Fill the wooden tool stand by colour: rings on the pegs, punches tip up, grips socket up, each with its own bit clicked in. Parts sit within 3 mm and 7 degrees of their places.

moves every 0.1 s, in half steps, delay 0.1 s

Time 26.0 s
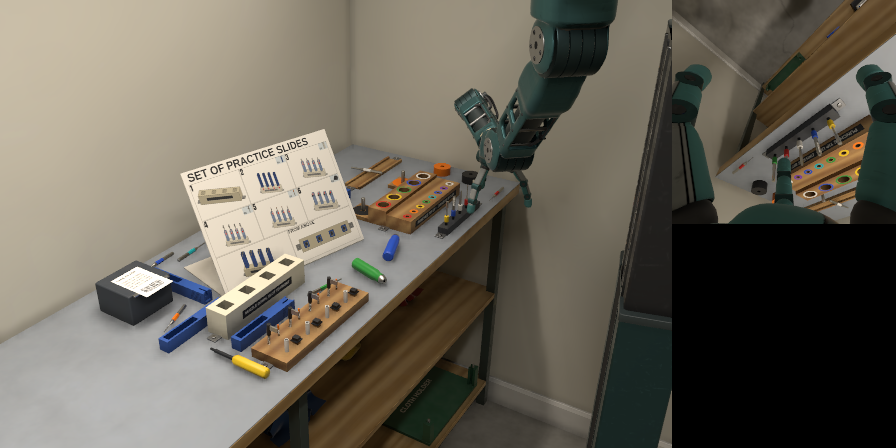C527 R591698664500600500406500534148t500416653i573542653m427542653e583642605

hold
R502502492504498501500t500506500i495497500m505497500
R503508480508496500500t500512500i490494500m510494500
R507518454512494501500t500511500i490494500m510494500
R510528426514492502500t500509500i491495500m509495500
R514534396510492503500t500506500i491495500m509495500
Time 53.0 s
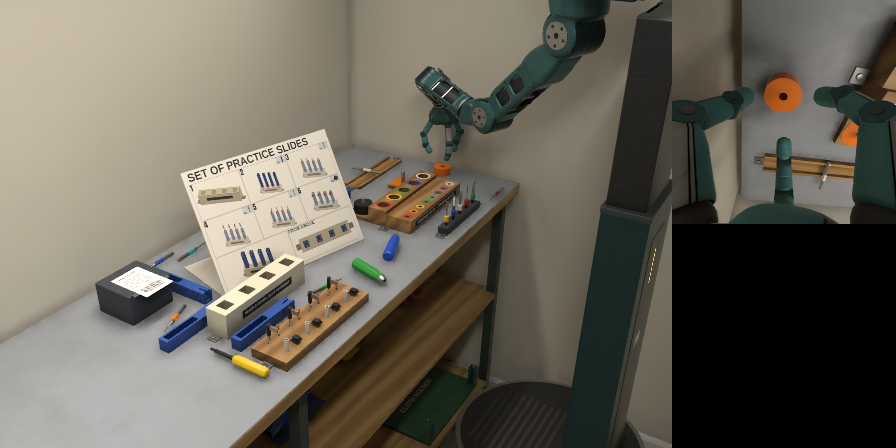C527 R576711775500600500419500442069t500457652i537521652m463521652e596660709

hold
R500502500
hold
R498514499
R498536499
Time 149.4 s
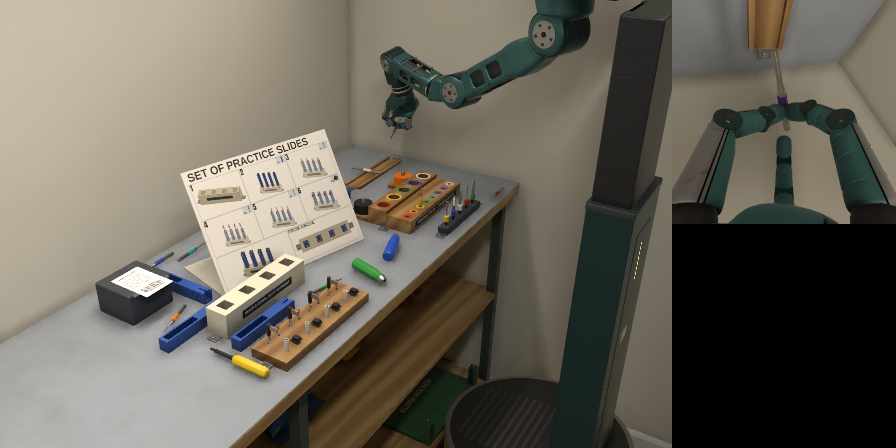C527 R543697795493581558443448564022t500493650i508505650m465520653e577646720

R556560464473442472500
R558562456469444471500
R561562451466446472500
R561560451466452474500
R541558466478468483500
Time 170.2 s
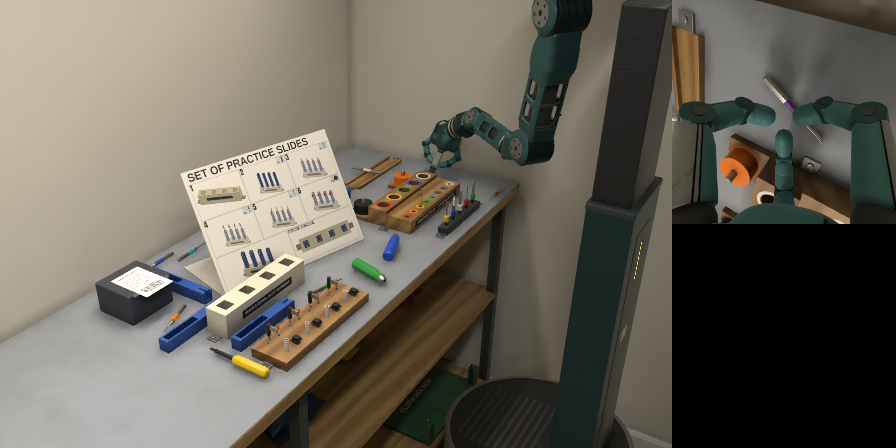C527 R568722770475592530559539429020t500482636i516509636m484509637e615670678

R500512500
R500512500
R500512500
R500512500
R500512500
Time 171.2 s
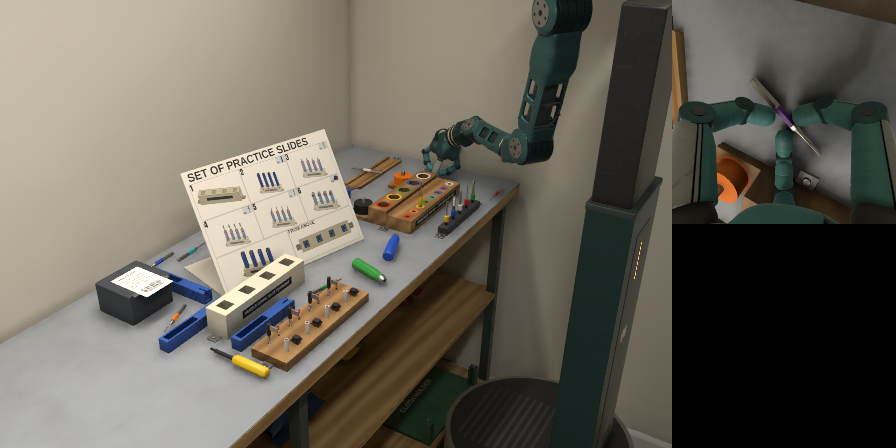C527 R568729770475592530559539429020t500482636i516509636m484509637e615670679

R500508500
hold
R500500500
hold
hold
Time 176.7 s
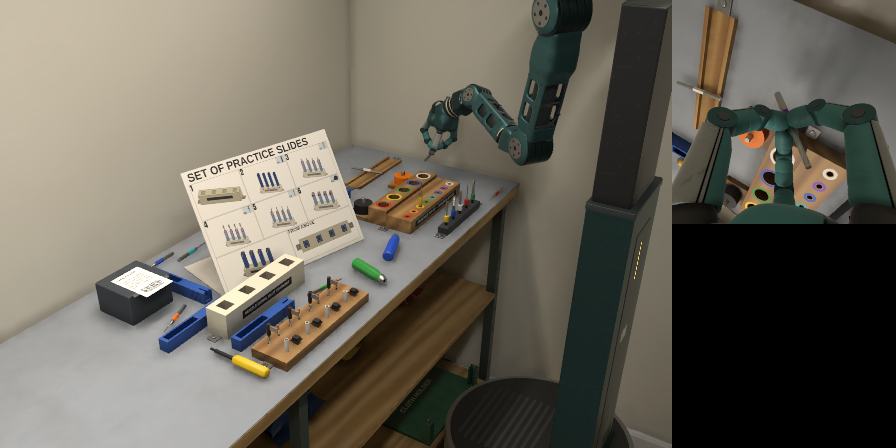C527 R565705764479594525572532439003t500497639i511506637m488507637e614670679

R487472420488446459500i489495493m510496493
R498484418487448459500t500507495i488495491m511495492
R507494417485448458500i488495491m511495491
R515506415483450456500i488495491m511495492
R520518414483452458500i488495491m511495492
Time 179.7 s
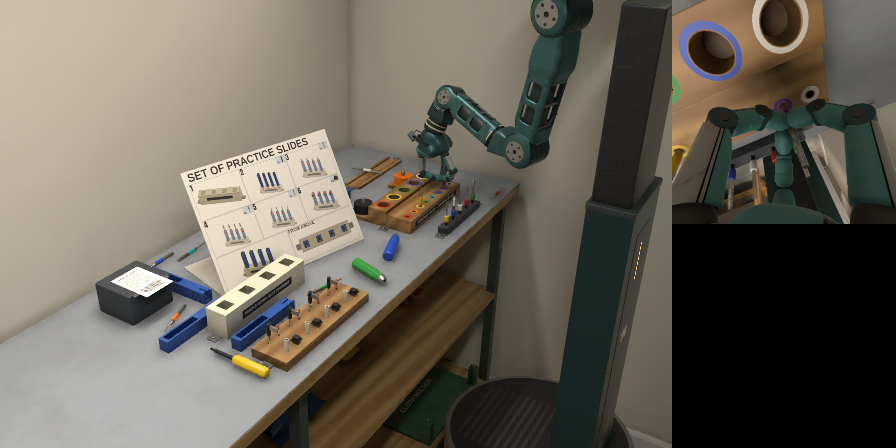C527 R568714727525597506596475509003t500497639i511506637m488507636e611670676

Ri486496490m513496491
Ri486496490m513496491
Ri486496490m513496491
Ri486496490m513496491
Rt500503498i492498494m507498495
Rt500501500i499500500m501500500
Rt500499500i501500500m499500500
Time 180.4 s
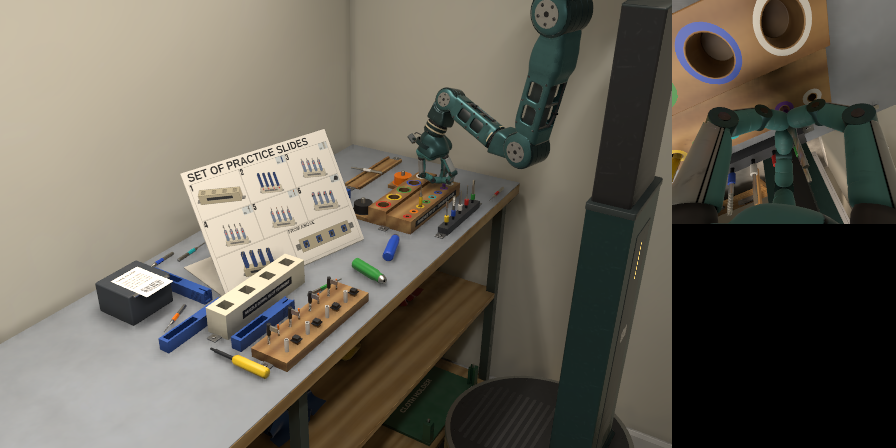C527 R568716727525597506596475509003t500497639i511506637m488507636e611670675

Rt500498500i502501500m498501500
Rt500497500i502501500m498501500
Rt500494499i503502500m496502500
Rt500486498i507504499m492504500
hold
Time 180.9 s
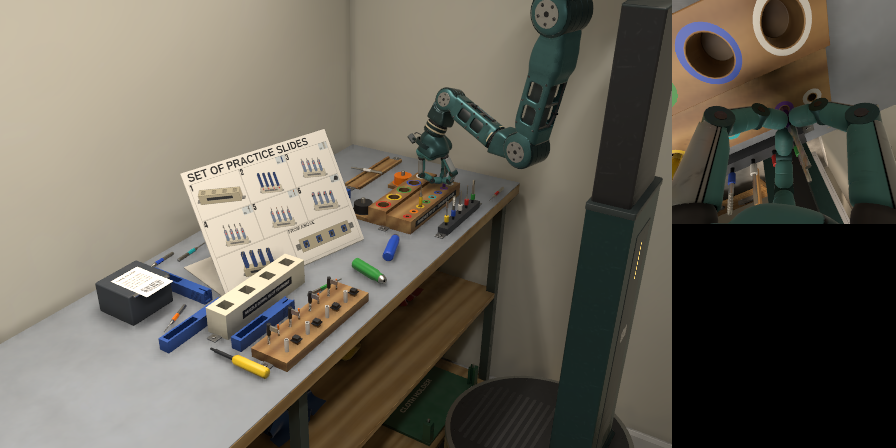C527 R568716727525597506596475509009t500494639i513508638m486508637e611670675

Ri503502500m497502500
Rt500498499i499499500m501500500
Rm503498500
Rm504498500
Ri499499500
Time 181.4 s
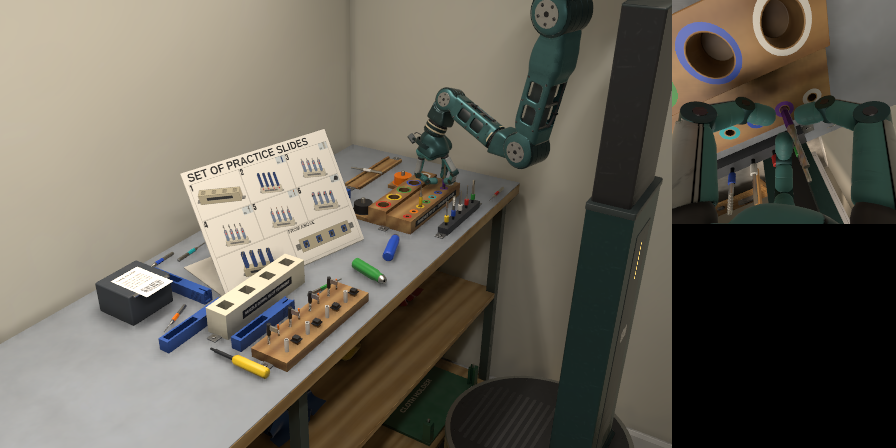C527 R568716727525597506596475509023t500482637i517510637m481511637e611670675

hold
hold
hold
hold
R501488498t500498500i501501500m499501500
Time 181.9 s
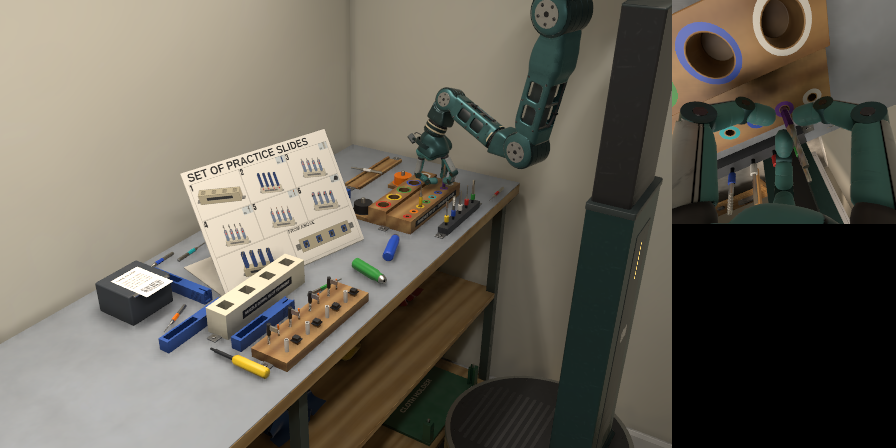C527 R568716727525597506596475509020t500482637i516509637m484509636e611670675

R501474498
R500458500t500499500
R499448502
R499436502
R498430508502496499500
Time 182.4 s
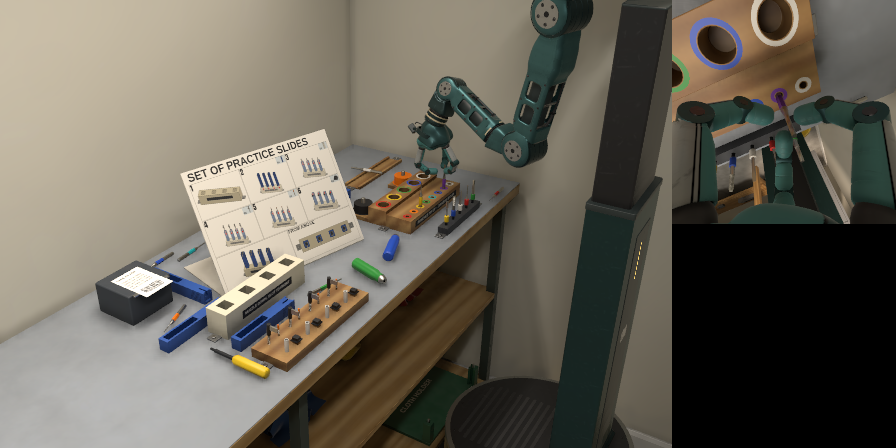C527 R568707727525597506596475509023t500480637i517510637m483510637e610670677

R493440542516478494500
R485458577530458490500
R478470595535446485500
R473476598536442483500
R467478595536442483500
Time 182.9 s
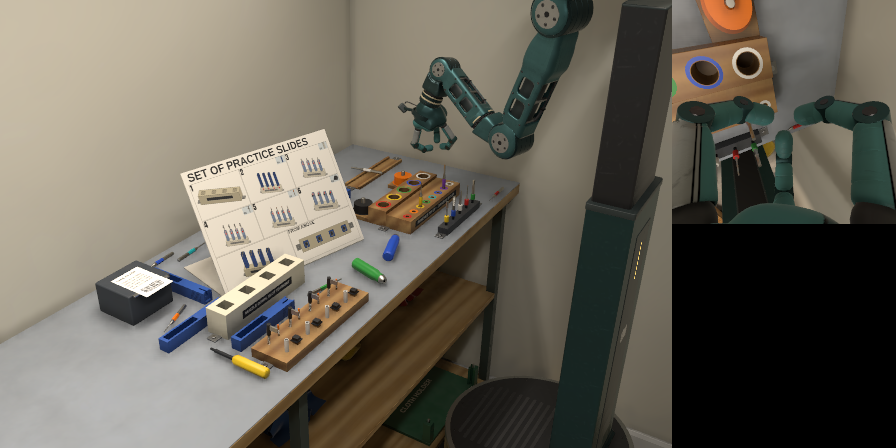C527 R565694744526591533588464530023t500480637i517510637m483510637e604667685

R465480588534442482500
R461478582533440480500
R458480576533440478500
R454482568531440478500
R453484564528440475500
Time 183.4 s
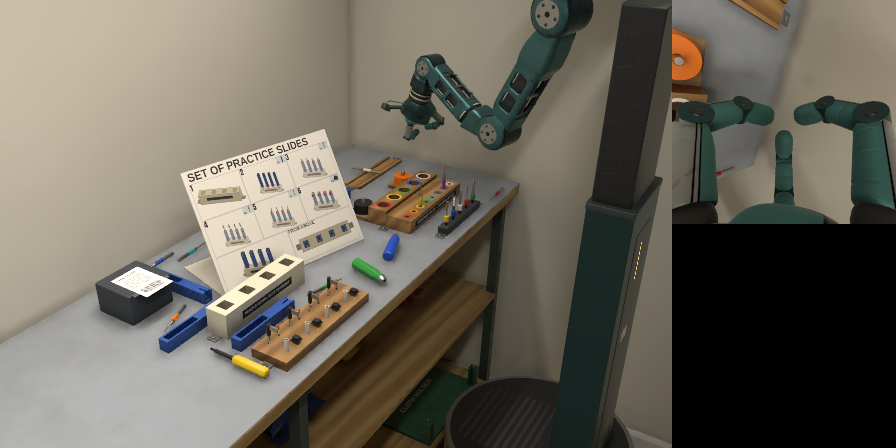C527 R555688766514572568556438555023t500480637i517510637m483510637e597664691

R449486556526440474500
R449488548524440473500
R447492541525438472500
R447496535523440469500
R447502527521440469500
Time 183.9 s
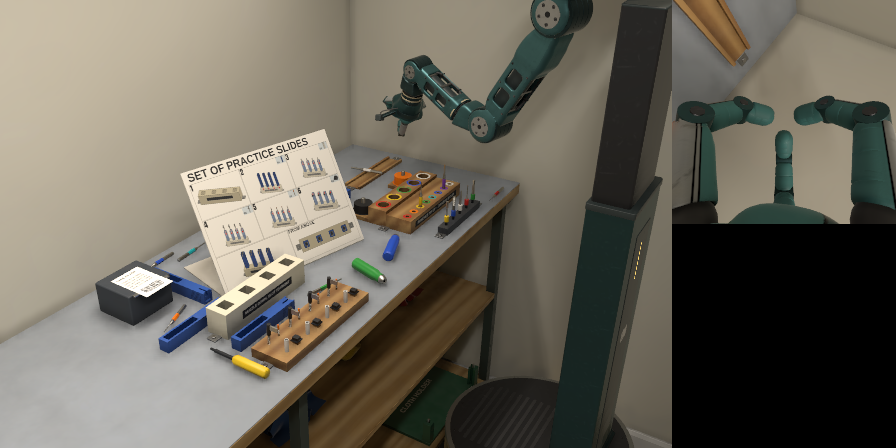C527 R541685780488555583507417556023t500480637i517510637m483510637e592661696

R448506523519440468500
R452510516517440467500
R454514510516440465500
R457520505515442463500
R458526501515442463500
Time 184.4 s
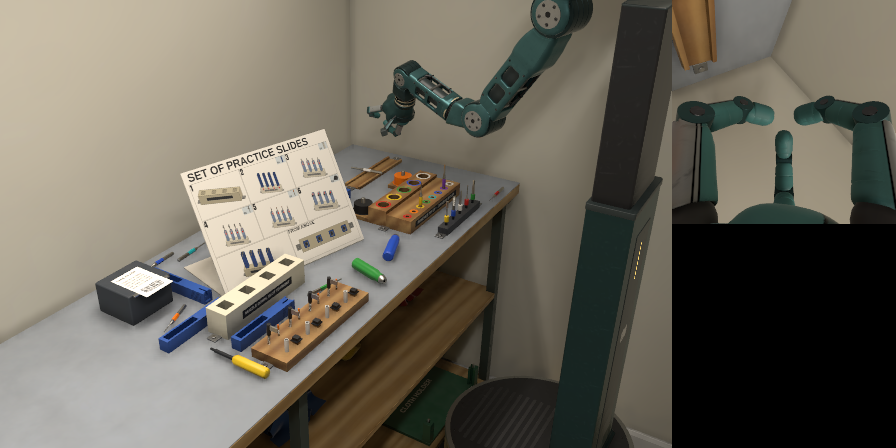C527 R528687784460550577457416533023t500480637i517510637m483510637e588658699

R462532496513442462500
R467534493511442461500
R474536489509442461500
R479540486507444460500
R484544483507444460500
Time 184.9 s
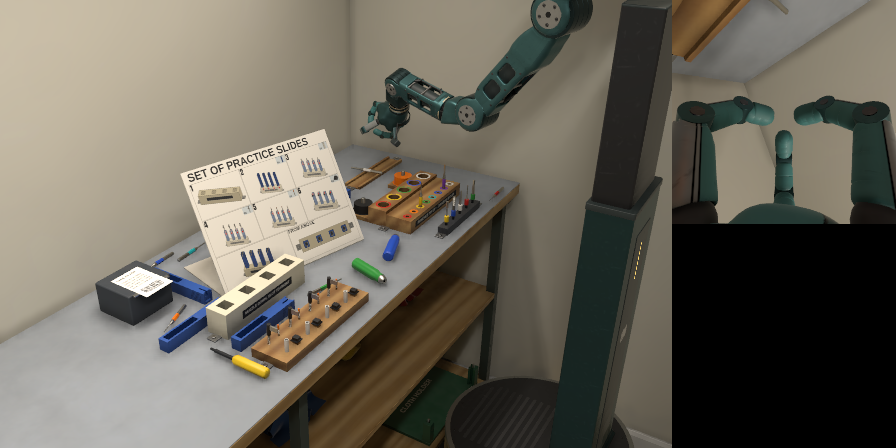C527 R519696782444560557424435493023t500480637i517510637m483510637e585655701

R490548483505444458500
R495552480505444458500
R500552479503446459500
R503550480501454465500
R504540487501466473500
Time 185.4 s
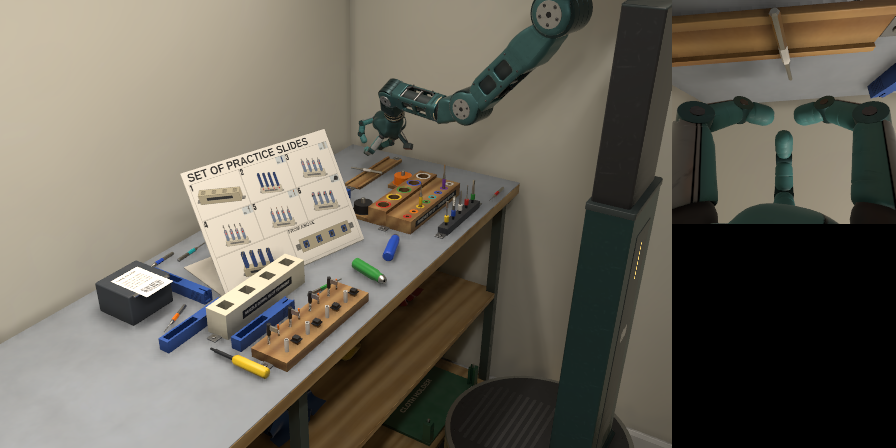C527 R517709777447578532420465452023t500480637i517510637m483510637e581652704

R505526491500480485500
hold
hold
hold
Rt500503506i492495502m508495502
Rt500510507m505497503
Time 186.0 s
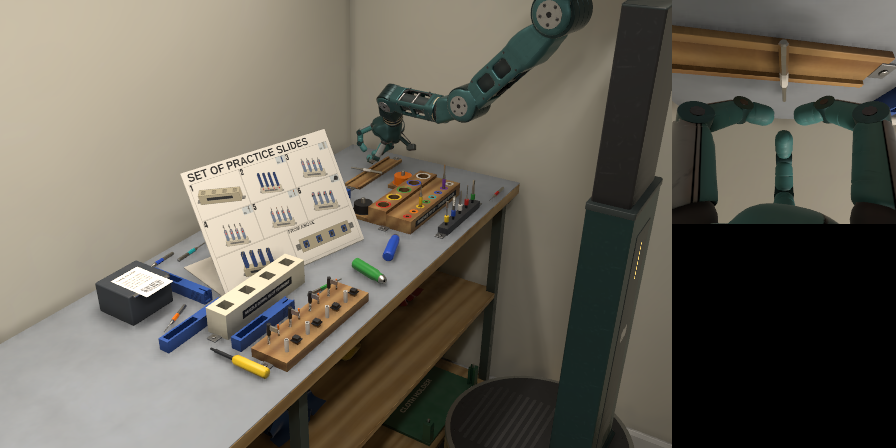C527 R518714775451583526423472442023t500480637i517510637m483510637e579650705

Rt500512505i492495502m503498504
Rt500508503i492495501m498501505
Rt500503502i494497502m496502505
Rt500500502i498499503m496503505
Ri501500504m495503505
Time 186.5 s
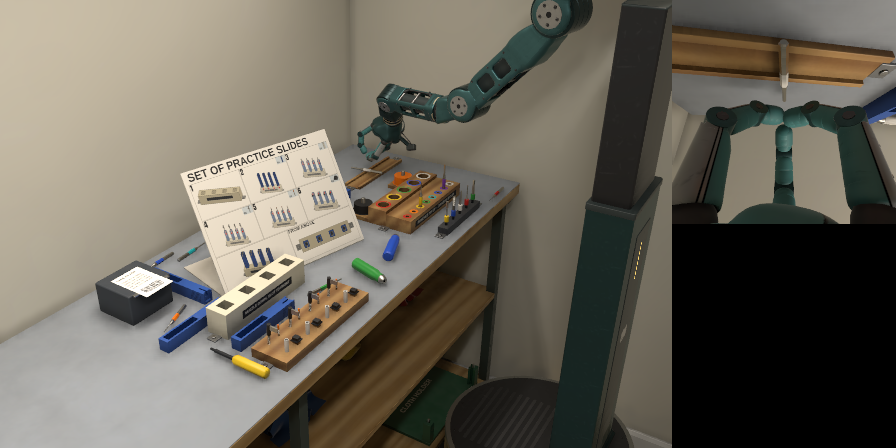C527 R518714775451583526423472442005t500491645i507504641m485508643e579650705

Rt500500501i502501505m495503505
Rt500500501i503501505m495503505
Rt500499501i503502505m495503504
Rt500497503i504502505m497502503
Rt500495504i504502504
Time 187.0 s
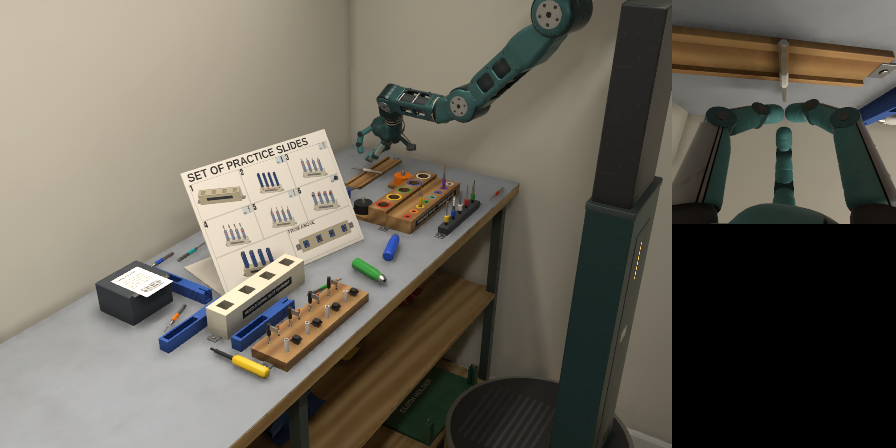C527 R518714775451583526423472442013t500491647i509505647m478512650e579650705

hold
R498504499t500496503
R496508501500498500500
R496512501
R499512502
R502512501
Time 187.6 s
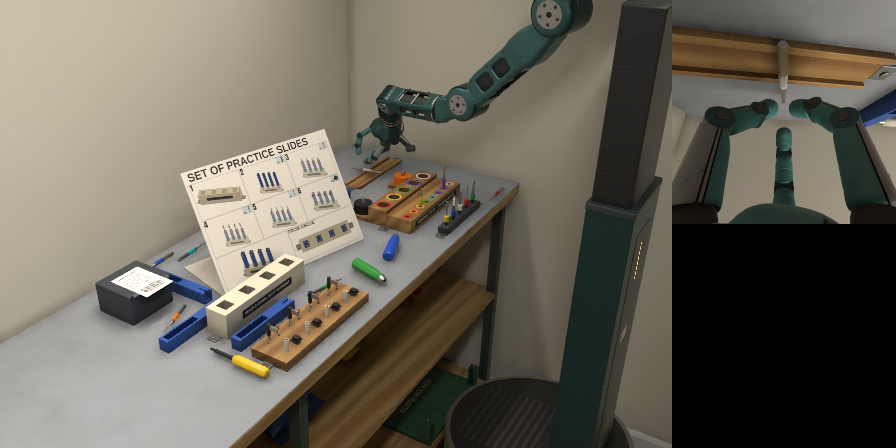C527 R517715775450583525424472441023t500484653i513508652m476514653e579649705

R500512500
R500512500
R500512500
R500512500
R500512500
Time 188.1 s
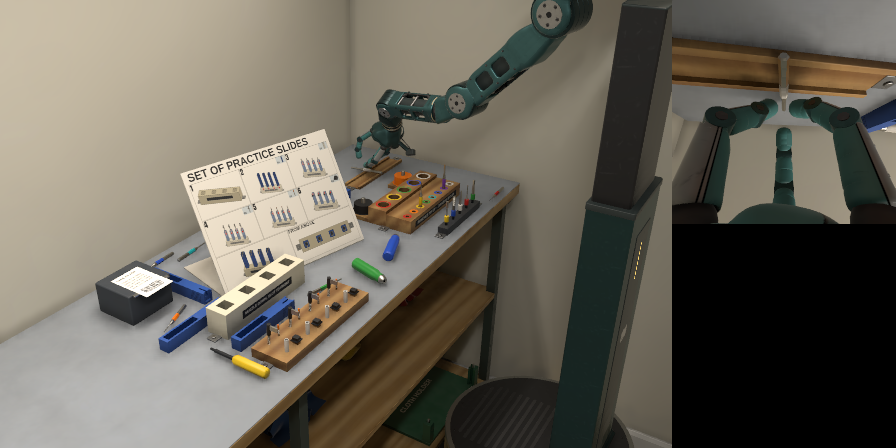C527 R518719776450583525424472441023t500484653i513508652m476514653e578648706

R500512500
R500512500
R501512498
R500512500
R500512500
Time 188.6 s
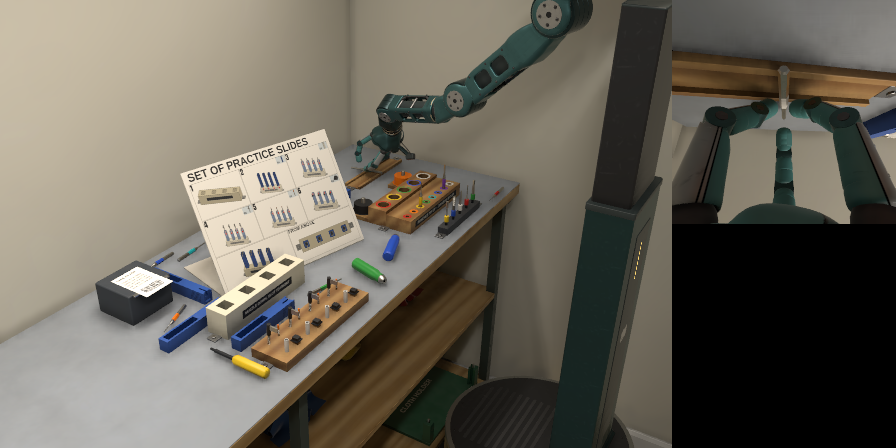C527 R518722775450583525424472442023t500484653i513508652m476514653e577647707

R500510500
hold
hold
Ri496498500
Rt500505500i492495495
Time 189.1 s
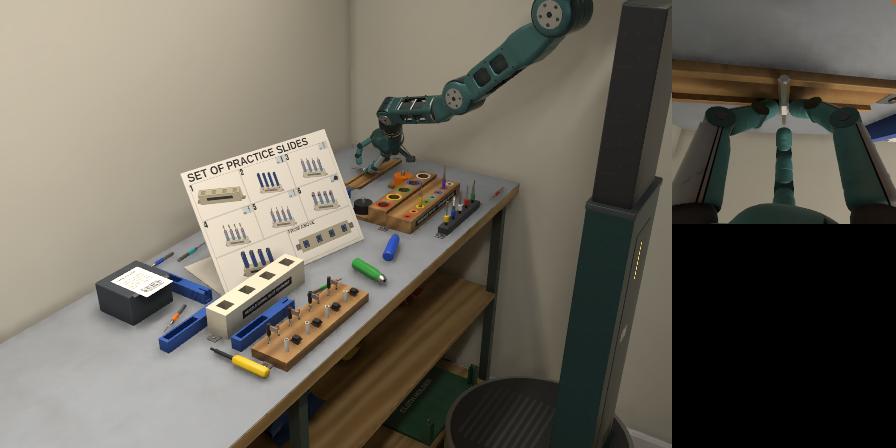C527 R518723776450583525424472441022t500484652i513508652m476514653e576646708

Rt500511496i492495496
Ri492495495
Rt500508496i492495495
Rt500506497
hold
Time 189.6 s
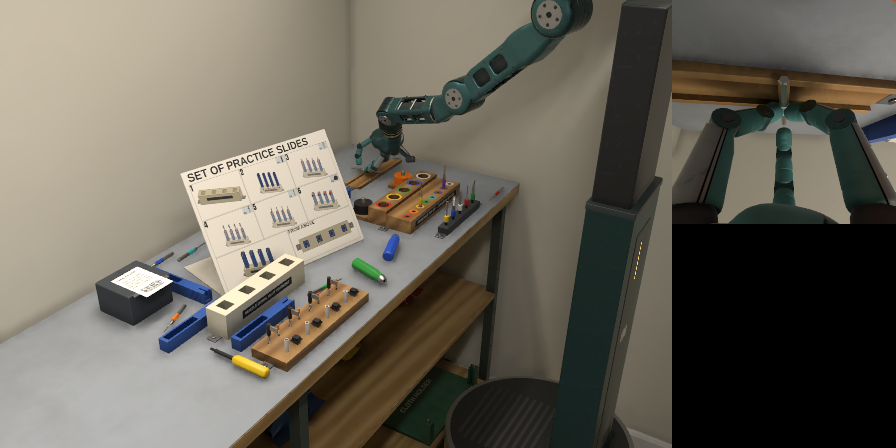C527 R518724775450583525424472441014t500490651i508505650m476514653e576646708

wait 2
R500490500t500505498
R500476500
R500456500
R500444500
R501460498
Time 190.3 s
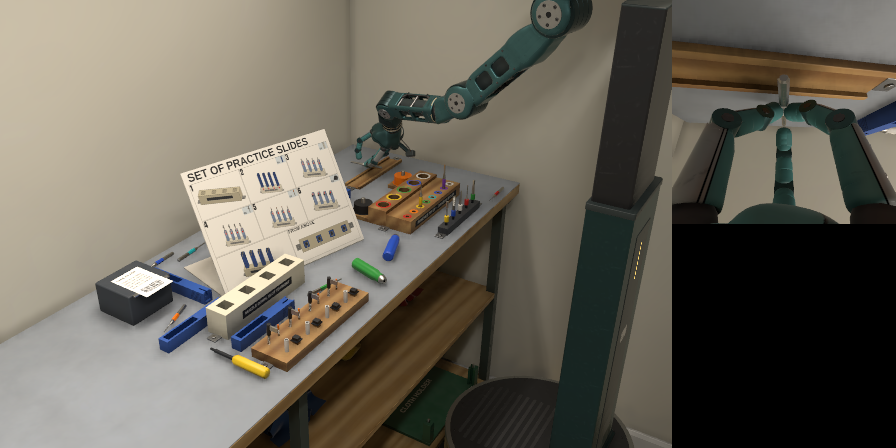C527 R518718775450583525424472441015t500490651i508505650m476514653e578648706

R500484500
hold
hold
hold
R519492505502502501500
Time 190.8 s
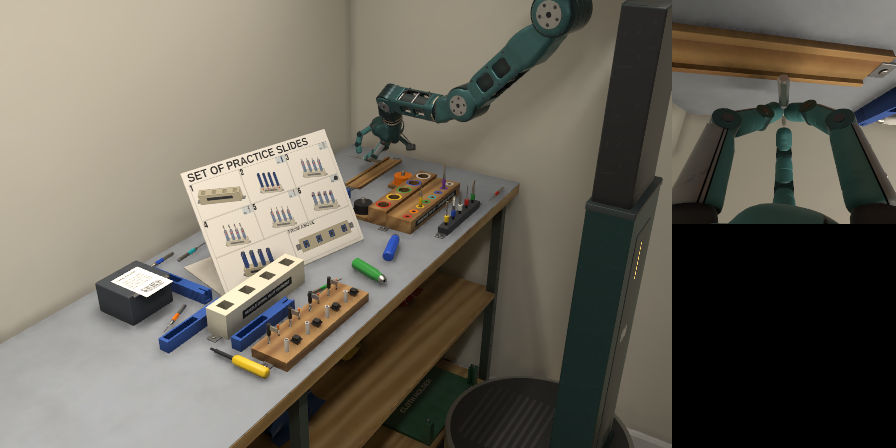C527 R517714775450583525424472441015t500490651i508505650m476514653e579650705

R542484512501508502500
R577482515501512502500
R602486514501512502500
R619496504501512502500
R622502494500512500500
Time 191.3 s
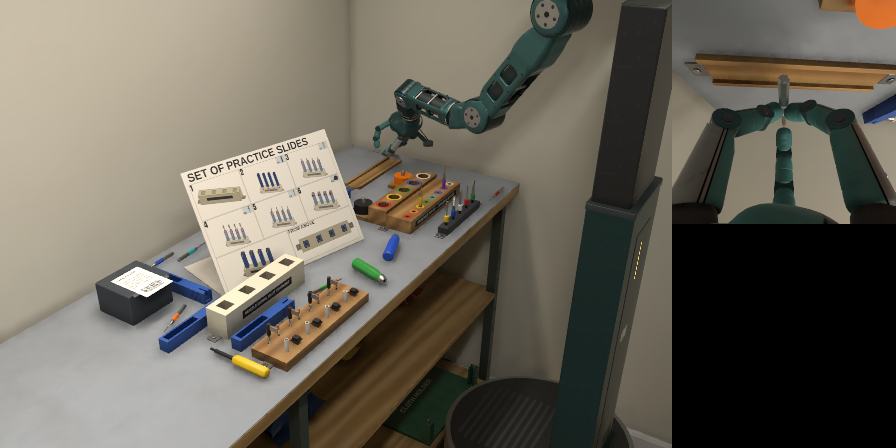C527 R534711778451582530420472447015t500490651i508505650m476514653e589657701

R619510481
R617516474499506498500
R612528463
R599534459499502498500
R562544470
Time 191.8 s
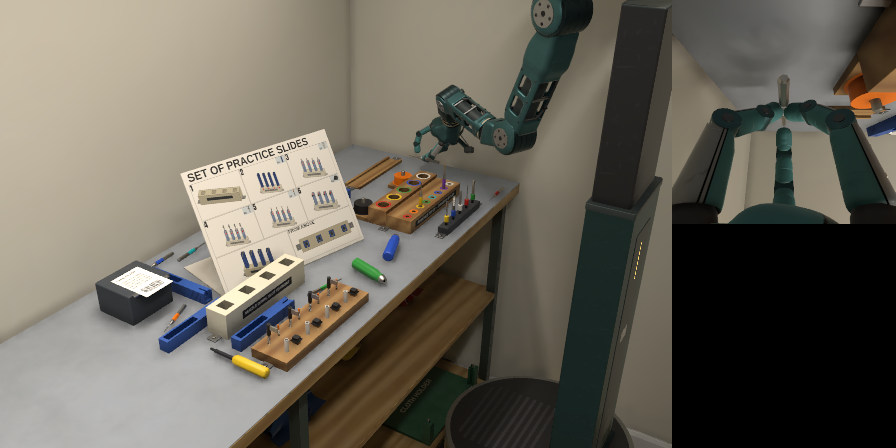C527 R565715772454583532417472452014t500490651i508505650m476514653e606667689

R524544490
R502540501
R498532501
R498522501
R500512500
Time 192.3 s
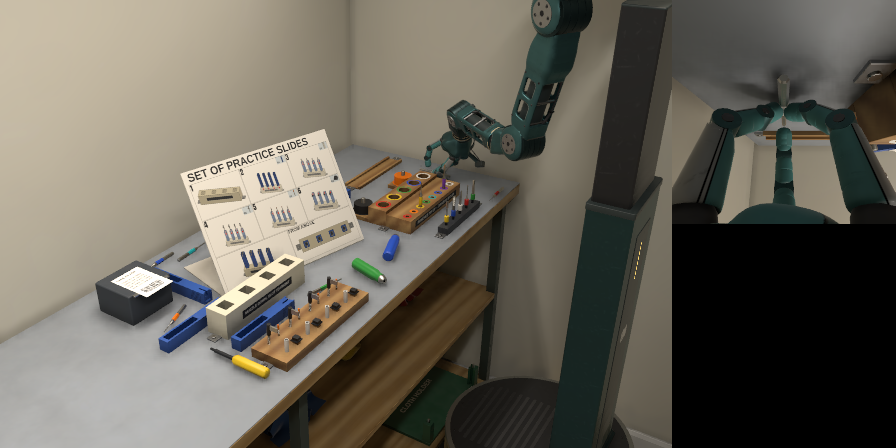C527 R570725769454583532417472452014t500490651i508505650m476514653e611669683

hold
hold
hold
hold
Rt500495499i504502500
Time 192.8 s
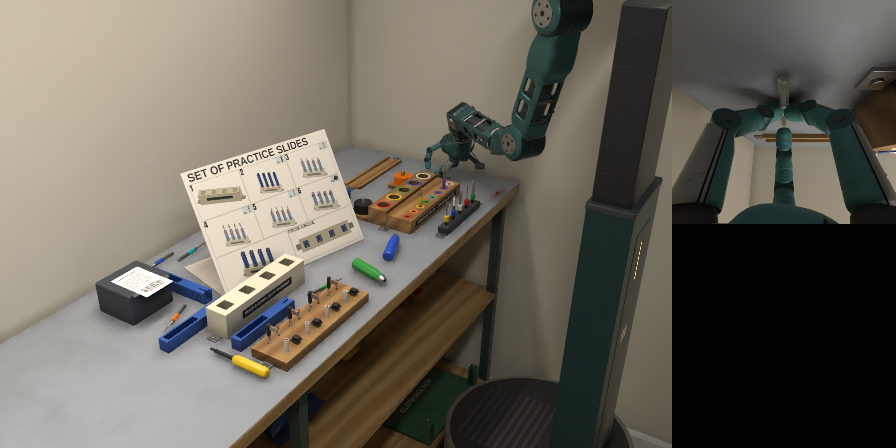C527 R570726769454583532417472452014t500490651i508505650m476514653e611669683

R500500500
Rt500495499
Rt500493501i504502500
Ri504502500
Rt500492502i504502499
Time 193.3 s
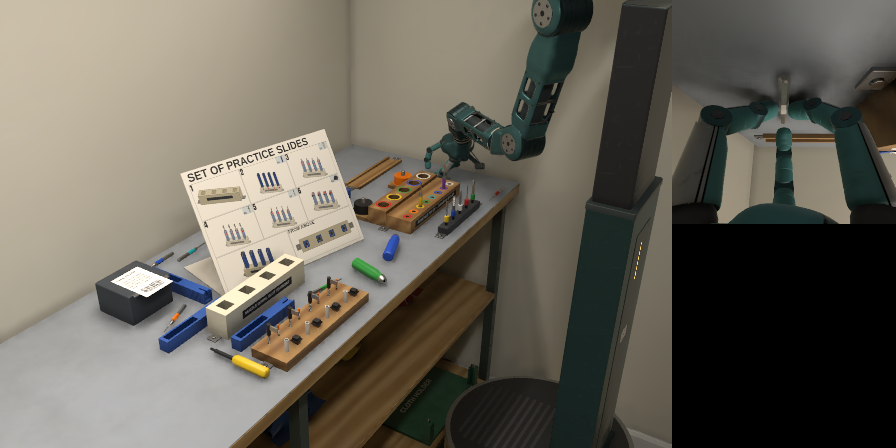C527 R570726769454583532417472452022t500484650i512507649m476514653e611669684

Rt500491503i505503500
Rt500491503i505503501
Rt500491504
Rt500493504
Rt500494504
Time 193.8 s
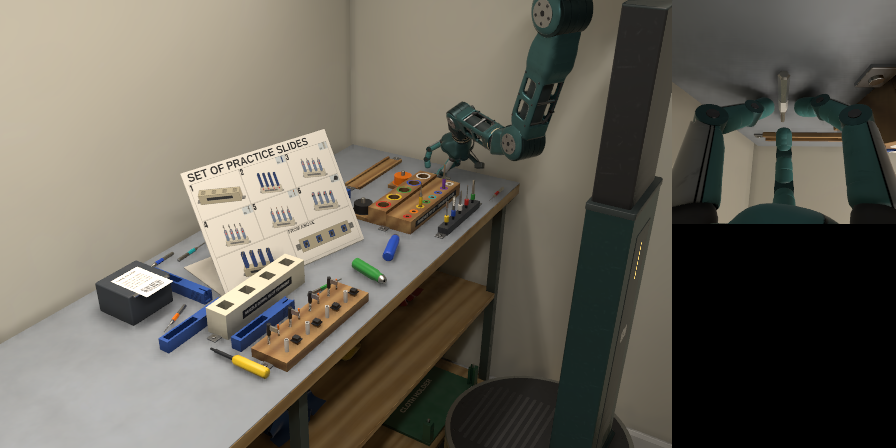C527 R570725769454583532417472452029t500480651i518511650m476514653e611669683

Rt500496503
R500504500t500486500i515509500m488507497
R500488500t500483491i512507491m493504489
R499470502499498498500t500488486i506504486m498501484
R492446506492480483500t500498486i498499488m504498488
R485432508487460465500t500506492i493496494m507496494
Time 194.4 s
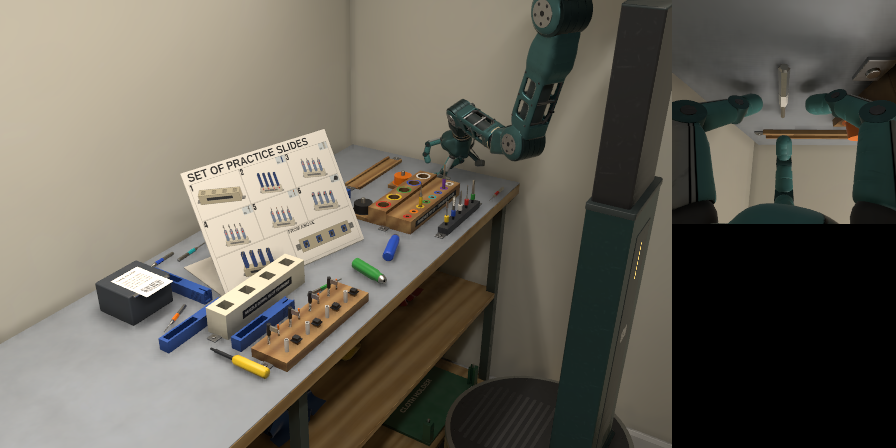C527 R570723769454583532417473452050t500467647i528516645m470517646e611669683

R481428509483448458500i492495498m508495498
R484436506479446455500t500504500i495497500m505497500
R489440501477446456500t500505500i496498500m504497500
R494438498476446458500t500506500i496498500m504498500
R499436498476446460500t500506500
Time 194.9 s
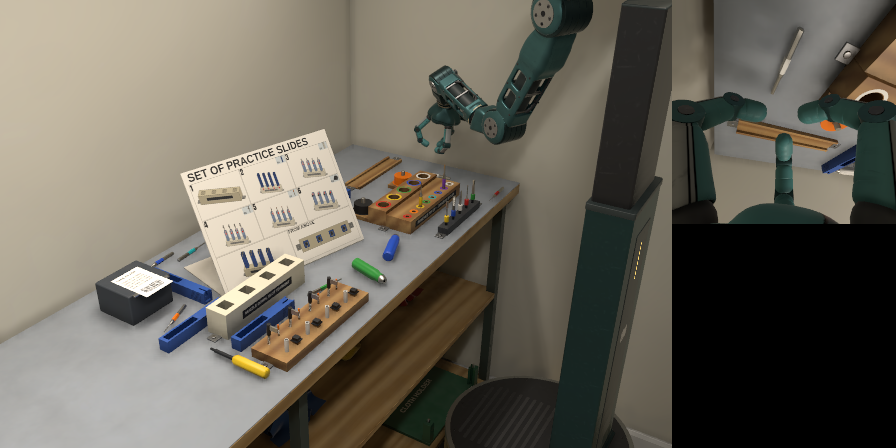C527 R567706770479598503436489424032t500474637i520512636m480512637e600662699

R501434498476444460500t500504500
R504436499476444460500t500501499i497498499m503498499
R506438502475446462500t500505496i491495495m509495495
R506452502478454469500t500501499i498499499m502499499
R506468502484466477500t500500501i503502501m497502501
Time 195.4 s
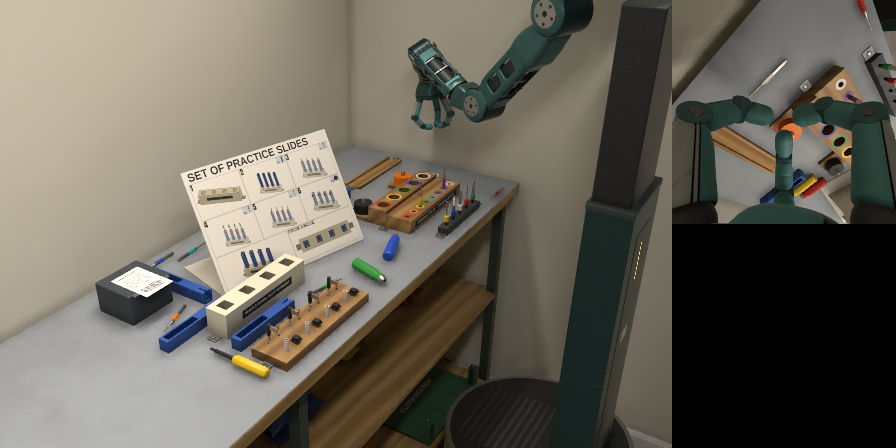C527 R569690769518597481475486404018t500480635i514508635m486508635e589651711

R506484500491482487500i505503503m495503503
R502494499497492495500
hold
hold
hold
